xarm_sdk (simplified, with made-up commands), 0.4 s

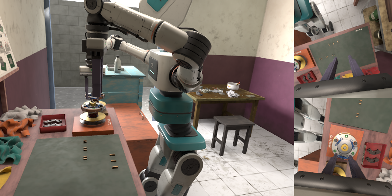R 444 -103 1013, 0 0 -100, 99 13 0, 45. L 407 372 1177, 0 0 -100, 8 100 0, 44. Base. Camera 389 1071 1368, -20 -94 -29, -98 19 7
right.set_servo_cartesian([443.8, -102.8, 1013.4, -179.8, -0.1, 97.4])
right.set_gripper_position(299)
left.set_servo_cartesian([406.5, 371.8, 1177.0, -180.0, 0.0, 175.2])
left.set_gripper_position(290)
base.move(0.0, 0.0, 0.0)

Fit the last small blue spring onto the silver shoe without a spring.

right.set_servo_cartesian([445.0, -107.0, 1002.5, -179.8, 0.3, 94.9])
right.set_gripper_position(234)
left.set_servo_cartesian([406.5, 371.9, 1177.1, -180.0, 0.0, 175.2])
